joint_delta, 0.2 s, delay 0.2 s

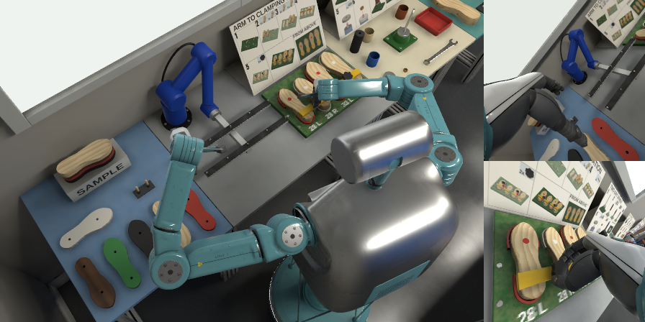R joints 87 31 -86 100 44 -96 100, 564 -165 87, 0 1 -100, 84 -54 0, 32, tips 16 23 124, 21 71 125, 4 70 125. L joints 127 86 -78 121 91 -93 35, 400 389 331, 0 0 -100, -100 0 0, 96, tips 15 12 123, 21 -106 124, 4 -106 125. Torso joints 289. Base. Camera -197 484 1345, 44 -20 -88, -41 -91 0

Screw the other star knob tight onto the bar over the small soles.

R500424509405535380660485t502530490i499479494m500489497 L500501500501500501500500 B500500500
